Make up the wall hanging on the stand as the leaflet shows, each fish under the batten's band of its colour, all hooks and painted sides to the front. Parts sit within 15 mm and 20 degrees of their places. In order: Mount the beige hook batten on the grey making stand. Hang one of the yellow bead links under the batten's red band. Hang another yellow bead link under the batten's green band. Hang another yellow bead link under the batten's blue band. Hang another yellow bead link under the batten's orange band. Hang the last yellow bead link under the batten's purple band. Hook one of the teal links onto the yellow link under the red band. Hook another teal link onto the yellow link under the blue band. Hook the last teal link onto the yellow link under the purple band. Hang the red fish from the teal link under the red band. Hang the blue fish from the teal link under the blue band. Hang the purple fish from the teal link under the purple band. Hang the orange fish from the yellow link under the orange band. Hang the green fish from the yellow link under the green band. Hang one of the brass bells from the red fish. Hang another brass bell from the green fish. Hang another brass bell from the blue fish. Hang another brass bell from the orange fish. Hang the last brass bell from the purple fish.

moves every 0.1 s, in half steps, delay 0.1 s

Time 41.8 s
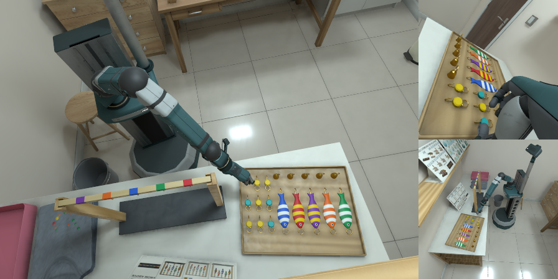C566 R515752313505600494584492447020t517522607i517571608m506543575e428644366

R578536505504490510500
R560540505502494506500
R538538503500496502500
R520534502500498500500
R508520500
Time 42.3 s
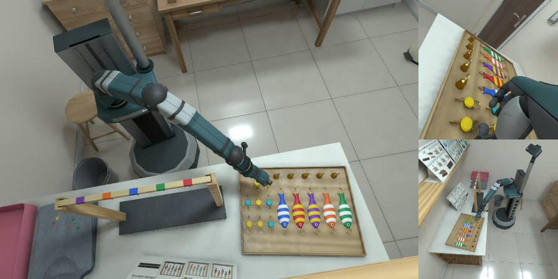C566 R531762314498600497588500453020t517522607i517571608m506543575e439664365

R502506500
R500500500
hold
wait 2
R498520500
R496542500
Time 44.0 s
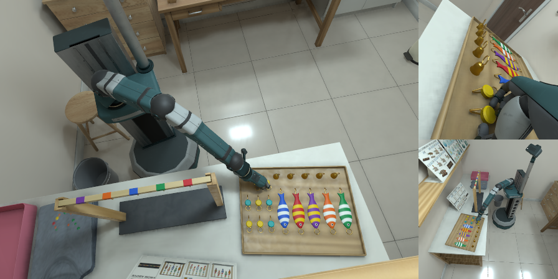C566 R531780314499600497588500453020t517522607i517571607m506543575e442678363

hold
Rt501505500i501496501
hold
Ri500495501
Rt500502500i500495500
Rt500499500i499500500
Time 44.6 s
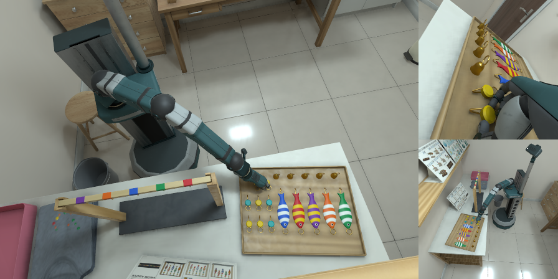C566 R531780314498600497589500454014t518527607i517568608m506543575e442678363

Rt499499499i500499499m500500499
Rt500502498i501497498m500500497
R500502500t500504498i501495498
Rm500500497
Rt500504499i500495499m500500497
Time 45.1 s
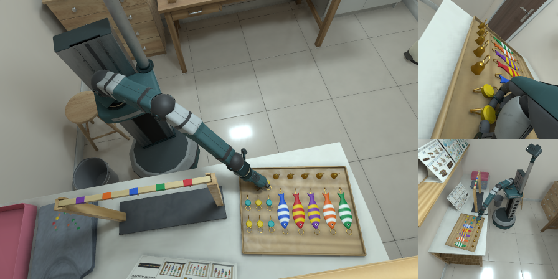C566 R531780314498600497589500454013t517527605i518566606m506543572e442678363

Rm500500497
Rt501504499m500500497
Ri501495499m500500497
R500500500t500504499m500500497
R500490500
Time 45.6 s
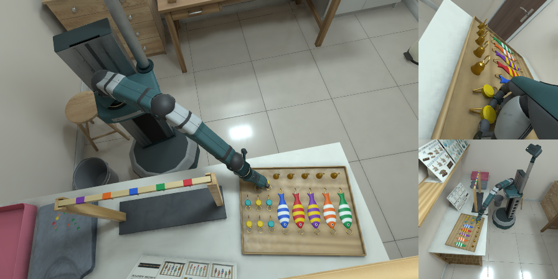C566 R531780314498600497589500454012t518528606i518566607m506544567e442678363

R500476500t500503499m500500497
R498454498
R494436498498500498500m500501498
R482418496492496494500i500496499
R468404495486492492500m500501499
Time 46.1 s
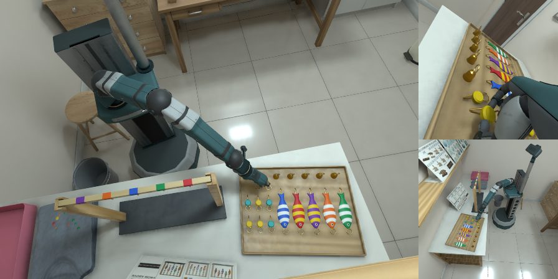C566 R531771314499600496589499454012t518528606i518566607m506544564e440671364

R454400493478488490500
R444402493472486488500
R438410493468486485500
R436416493466488487500
R436422493466488487500
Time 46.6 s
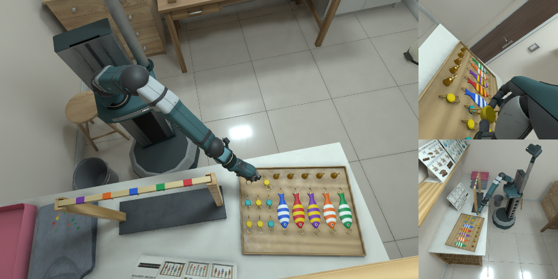C566 R519746312511596475592481465013t518528606i517566608m506545563e428644368

R436424493466490489500
R436426493464492489500
R438426493464492489500
R438428495462494491500
R438428495462494491500
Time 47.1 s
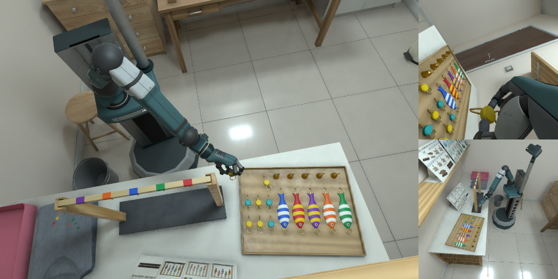C566 R501723310525579444591461485013t518528606i517566608m506545563e414627374

R440430497462496491500
R440430497462498493500
R440430497462500493500
R442430497462502493500
R444430497460502493500
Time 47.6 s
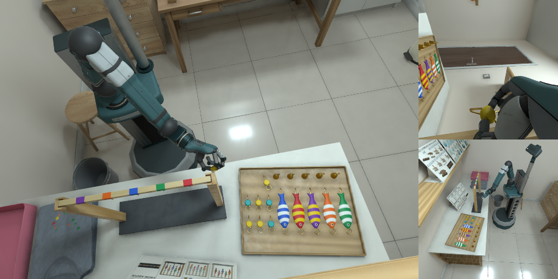C566 R486703309530554421588453502013t518528606i517566608m506545563e401617381

R446432497460504493500
R446434493462506495500
R450436487464508495500
R458444477468510495500
R469454469472510498500
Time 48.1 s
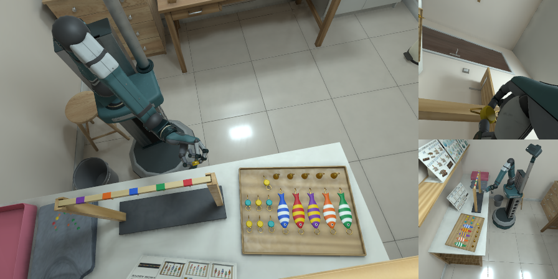C566 R473685308528526408587453514013t518528606i517566608m506545563e391612387

R481470464482510498500
R491482462490508498500
R496494474
R500498490498502500500
hold
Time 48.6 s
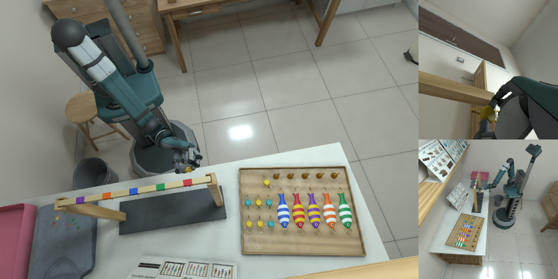C566 R468678300522511403588454514013t518528606i517566608m506545563e390612385

hold
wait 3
R500502498
hold
hold
hold
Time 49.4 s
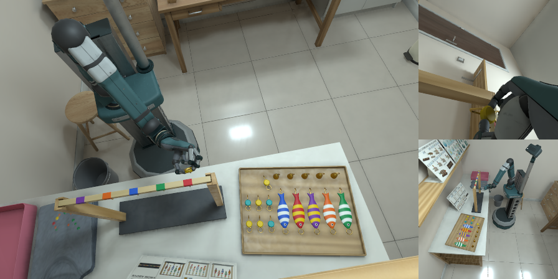C566 R468678300522511403588454514013t518528606i517566608m506545563e391613385

R504496486494502500500t499502499i501495498
R506494472490504498500
R509496466492504498500
R507498468496504500500
R504500474498504500500
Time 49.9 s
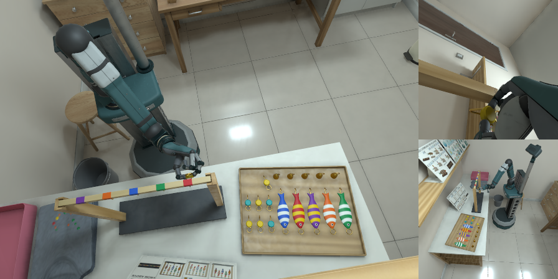C566 R469677295519506402588454514013t517528606i518566608m506545563e393614382

R504502480
R502506486
R502508488500502500500
R500510490
R500514490
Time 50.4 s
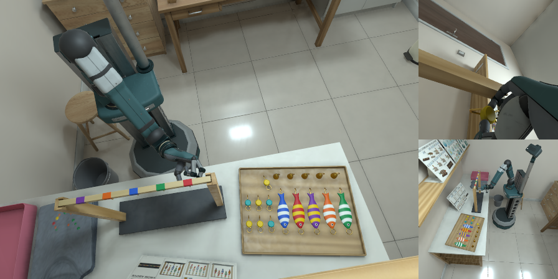C566 R470678290517505402588454513013t517528606i518566608m506545563e395616378

R500516492
R500514496
R500508498
hold
hold
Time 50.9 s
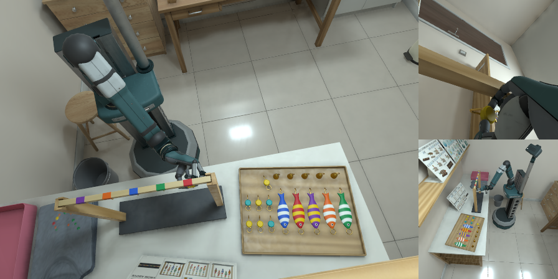C566 R470681289517505402588454513013t517528606i518566608m506545563e397618376

hold
Rt500501500i500497499
Rt501500500i500499500
Rt500498500i500502500
Rt499496500i500504500
Rt498492501i499508499m500499503
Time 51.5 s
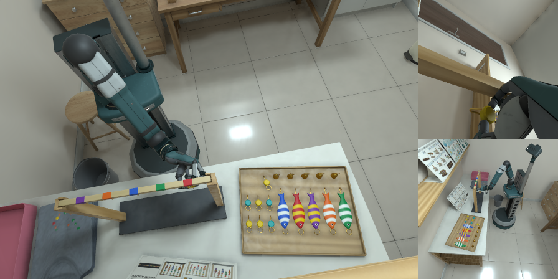C566 R470681289517505402588454512015t518526607i517567608m506545563e398618376

Rt499493501m500499507
Rt500496500i499504500m500498507
Rt500499499m500500506
R498500506m500500505
R496500514
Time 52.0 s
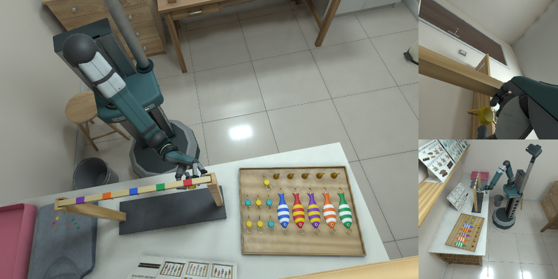C566 R470681289517505402588454513025t516519607i516575608m506543571e398618376

R491498530500496500500
R489498546500494500500m500500501
R497506558506492502500
R513522566516488504500
R531538557524486506500
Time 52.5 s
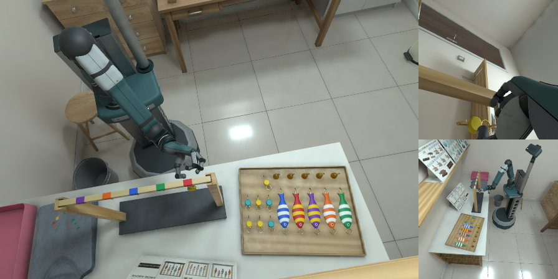C566 R470682300522509403588454516025t516519606i516575608m506543574e395615380

R547550535530486507500
R560558517534488509500
R566560507536490511500
R568560505536492511500
R570560503536494511500
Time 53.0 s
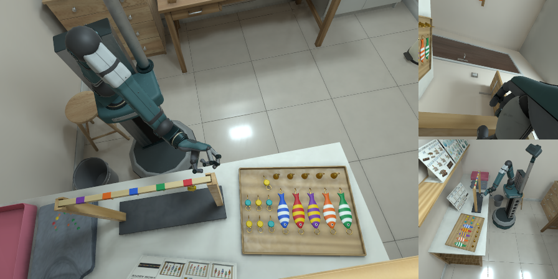C566 R484698306530537412589456512025t516519606i516575608m506543574e399617381

R572562503536496513500
R574562505536496513500
R574562507534498513500
R576564507534498515500
R578564509534500515500
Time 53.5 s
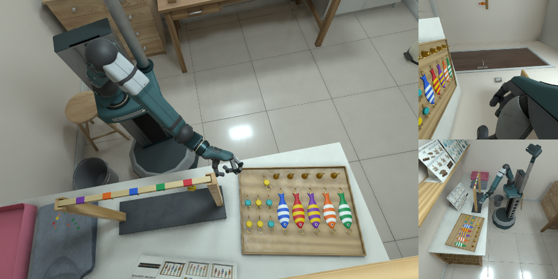C566 R503716307527566430593464501025t516519606i516575608m506543574e410624376

R578564511534502515500
R580566513534502517500
R580566513534504517500
R580568515532504517500
R578570517530506517500
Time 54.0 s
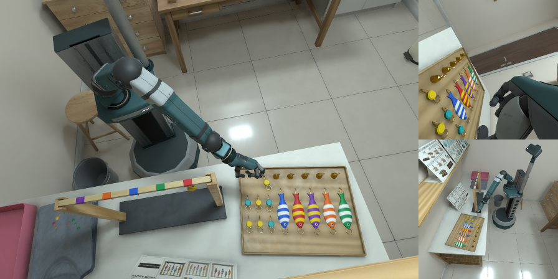C566 R523734309514587454597479490025t516519606i516575608m506543574e425638371

R576572519528506516500
R572574517526506516500
R562574515522506514500
R546568515516506510500
R530558511510504506500
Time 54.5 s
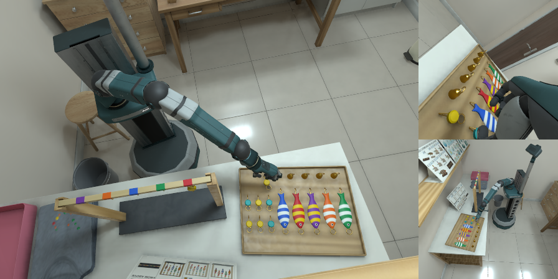C566 R540754313498597475598497481025t516519606i516575608m506543574e440664367

R518546506504502504500
R508532502
hold
R502502500500500498500
hold
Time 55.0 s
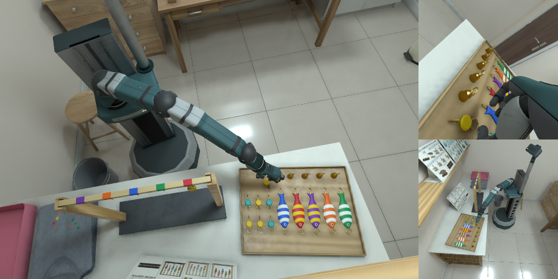C566 R543763314495598479598500480025t516519606i516575608m506543574e444678366

hold
R496520498500500500500t500501500i500498500
R494542496t500504499i500496499m500500498
R496558494t500501500i500498500m500501500
R498558494i500501500m500500501
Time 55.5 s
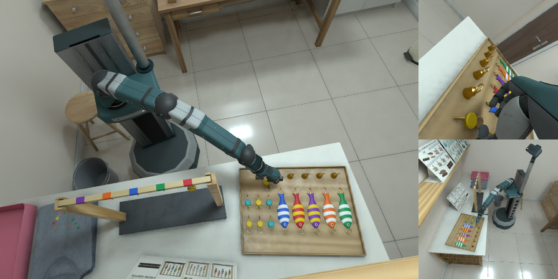C566 R543769314495598479598500479022t516521606i517572607m506543573e444681366

R498548498
R500536498
R500526500
R500518500
R500508500
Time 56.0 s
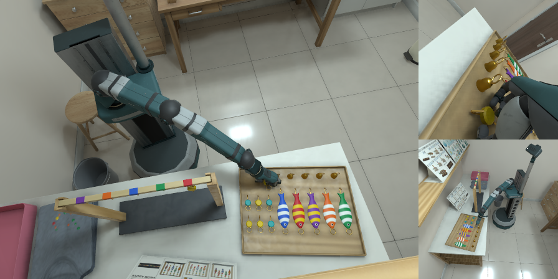C566 R542779314495598479598501479023t516520606i517574607m506543574e445691365

hold
hold
Rt501505500i500496501
R498504500
Ri501496501
Rt500502500i500495501
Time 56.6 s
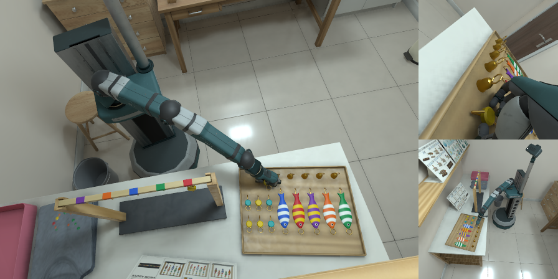C566 R543780313496598479598500479018t517524606i517571607m506543574e445692365

Rt500502500
Rt500497500i501495500
Ri501495500
Rt500500499i500499500
Rt500504499i500499499m500500498
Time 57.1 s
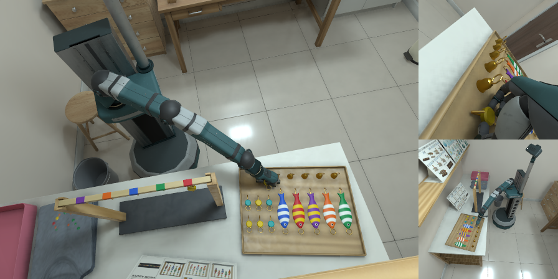C566 R543780313496598479598500479016t517523607i518565607m506543574e445692365

Rt500507498i500497498m500500497
Rm500500497
Rt501505499i501495499m500500497
Rm500500497
Rm500500497
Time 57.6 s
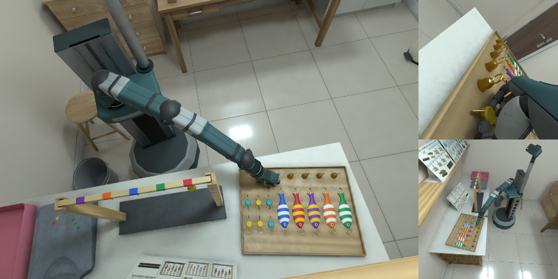C566 R543780314496598479598500479013t517527606i518565606m506543571e445692365

Rm500500497
R498498500
R498488500t499503499i500495499m500500497
R498470498500500500500t499501499i500496499m500500497
R496448498t499500499i500498499m500501498
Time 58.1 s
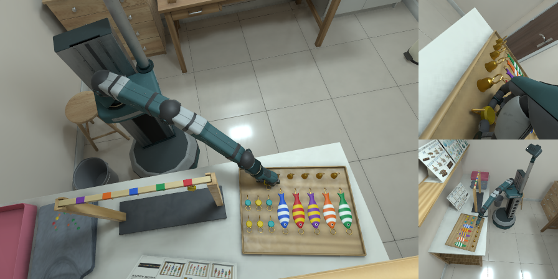C566 R542779314495598479598500479012t518527606i518566608m506543567e445691365

R484430498496498496500m500501500
R464418497490496490500m500500502
R440416497482494486500
R422422495476492484500
R412432495472492482500t500501500i501496499
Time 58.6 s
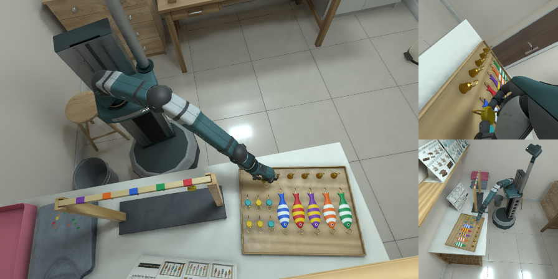C566 R536761313503596471598492482013t517527606i517566607m506544566e440665366

R410438496470492481500
R408442494468494483500t500502499i501495498m500501499
R410442494466494483500m500501498
R414440493466496483500m500501497
R416438491466498485500
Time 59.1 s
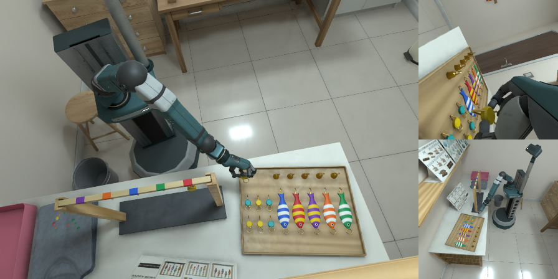C566 R513743312520582446596472494013t517527606i518565607m506545566e426639370

R418434491464498487500
R418430489462500487500
R420428487464502487500
R422426487464504489500
R424426487464506489500
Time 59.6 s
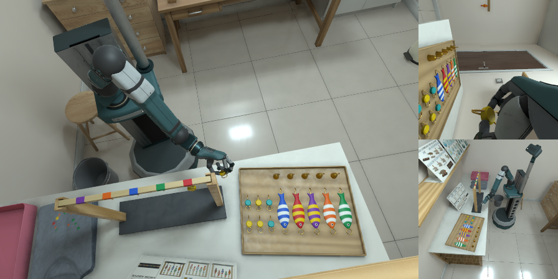C566 R492724310529557423592460505013t517527606i518565607m506545563e413627374

R424426485464508487500
R424426485464510487500
R424426485464512489500
R424428485464514489500
R426430485464514487500
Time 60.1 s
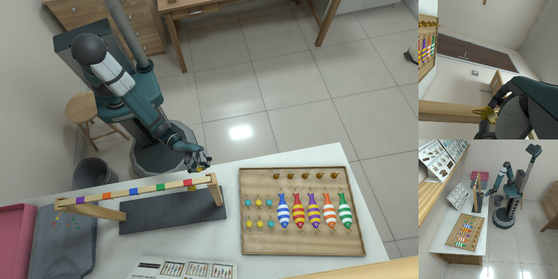C566 R472703308527527408588455513013t517527606i518565607m506545563e401619378

R428432483466516487500
R430432479466518487500
R438438473468518489500
R451448467474516492500
R467464461480514494500
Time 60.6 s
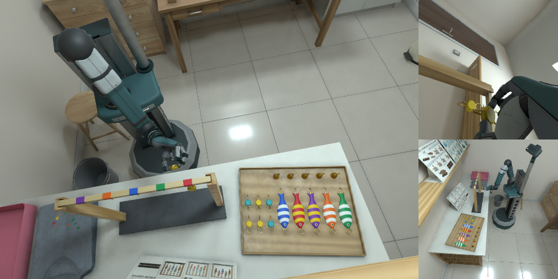C566 R455685305517498401586451515013t517527606i518565607m506545563e394616379

R481478460488512496500i500496499
R491490468494508498500t499501500i500497499
R496496482t499500500i500498499m500500501
Rm500499503
hold
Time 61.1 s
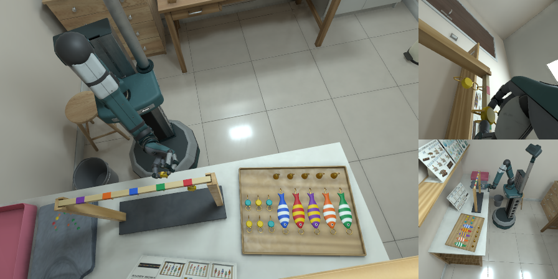C566 R448677297507485401585450513013t517527607i517565608m506545564e393616376

Rm500499503
R502500490
R506500472504502500500
R509500460506502502500
R507500464504502502500
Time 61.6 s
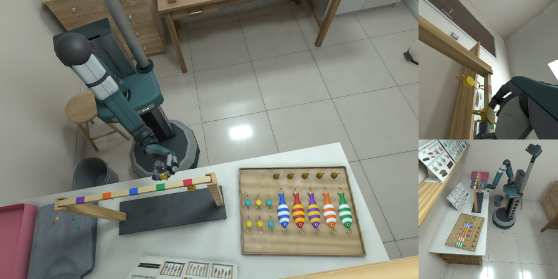C566 R449677294506486401585450512013t516526607i517565607m506544567e394617375

R504500474502502500500i501497499
R504504480
R502508484500502500500
R502512488
R502514490
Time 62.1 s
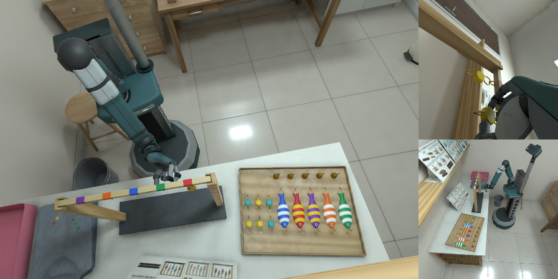C566 R450678287504488401586450509013t516526607i518565607m506544568e395619372

R500516492
R500514496
hold
R500502500
hold
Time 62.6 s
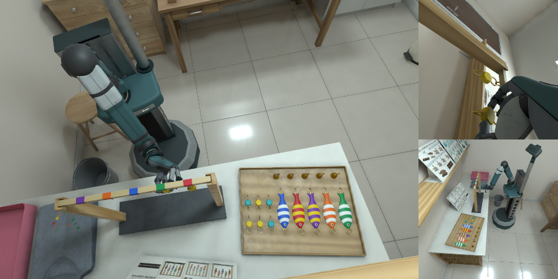C566 R450681285503488401586450509013t516526607i518565607m506544568e397621369

hold
Ri500499500
Ri500499500
Rt500498500i500502500
Rt500495501i500504499
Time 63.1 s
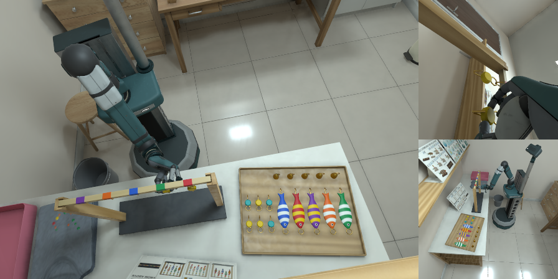C566 R450682285503488401586450509013t516526607i518566608m506544568e397621369

Rt499492501i499509499m500500502
Rt500494500m500500504
Rt500498499i499504500m500500505
Rm500500504
R498500506
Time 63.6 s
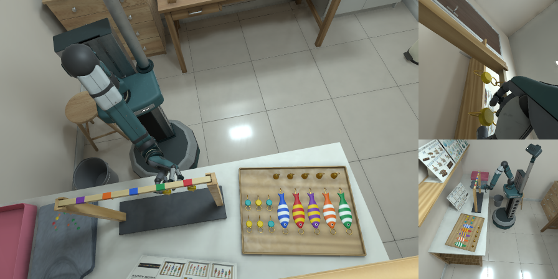C566 R450682285503488401586450509025t516519607i517575607m506543571e397621369

R496502516500498500500
R495506532500496500500m500500501
R495508550500494500500
R477518550502496502500
R449536533504504504500
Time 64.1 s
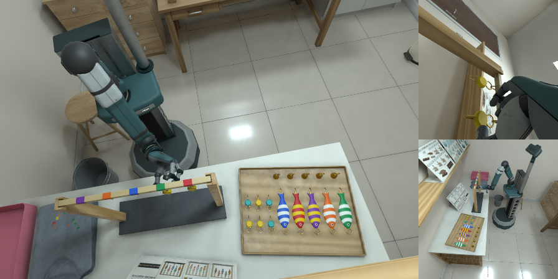C566 R449683292506488401586450511025t516519607i517574607m506543574e396620371

R428548503508512506500
R420550471510518506500
R417548449514520506500
R417546441516522506500
R413540439520522504500
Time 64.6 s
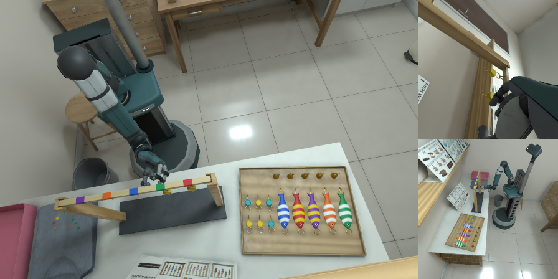C566 R432694291496496400588453498025t516519607i517574607m506543574e394621366

R411536440524522500500
R407532448528522498500
R403532460530522497500
R406530474528520494500
R414526487524518494500
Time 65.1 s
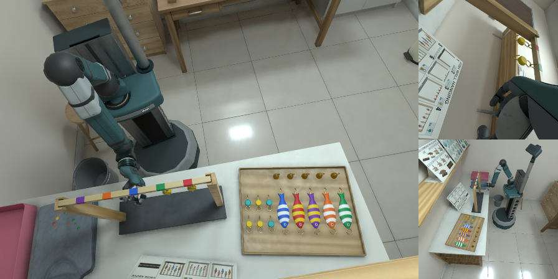C566 R411704279479515404586457474025t516519607i517574607m506543574e385620363

R430520495518516494500
R444518499512512496500
R462512499508508498500
R482504500504504498500
R494500500
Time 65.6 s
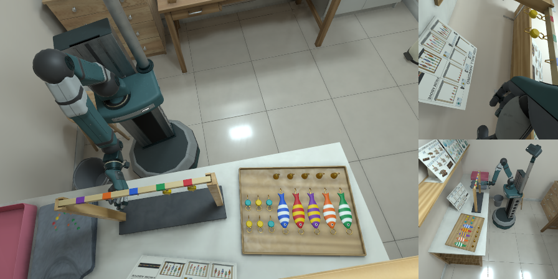C566 R392711278467533412579459455025t516519607i517574607m506543574e378619364

hold
hold
B500500502
B500500507
B500500516
B500500525
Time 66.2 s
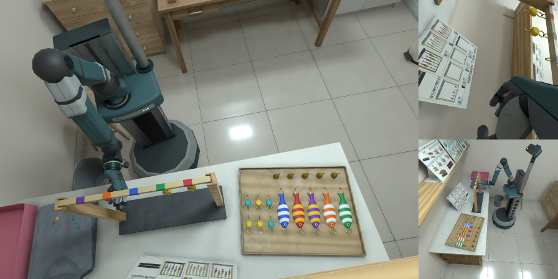C566 R392711278467533412579458455025t516519607i517574607m506543574e378619365

B500500533
B500500540
R502500500 B500500548
B500500554
B500500561
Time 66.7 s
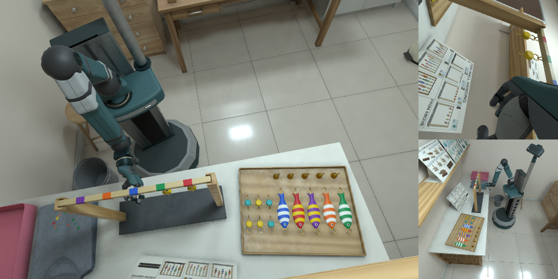C566 R410711283479533408584458465025t516519607i517574607m506543574e385619367

B500500566
B500500571
B500500575
R502500502 B500500579
B500500582
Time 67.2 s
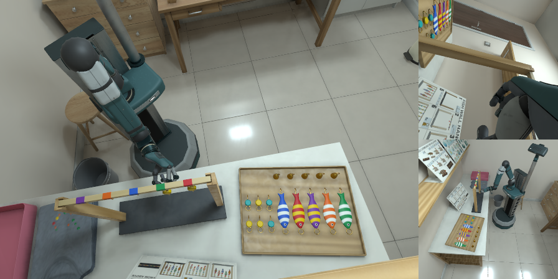C566 R439711296499533406590458485025t516519607i517574607m506543574e398619374

B500500584
B500500584
B500500585
B500500584
B500500583
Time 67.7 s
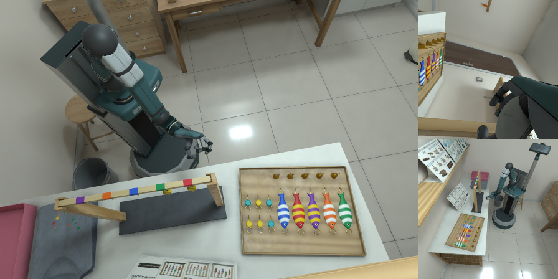C566 R476711328531533411590458515025t516519607i517574607m506543574e410619386

B500500581
B500500578
B500500573
R500498500 B500500568
B500500562
